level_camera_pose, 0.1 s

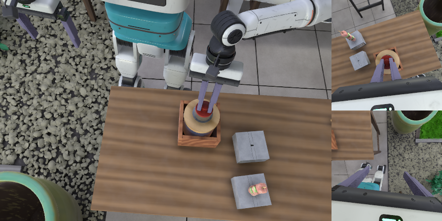R -333 634 492, 0 100 0, -97 0 23, 128. L 118 703 297, -8 94 -33, -97 0 24, 20. Base. Camera 1770, 0 93 37, 100 0 0
R417658373500600500403500523128 L529676324492594467403500524020 B500500500

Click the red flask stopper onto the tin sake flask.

L529677324492594467403500524000
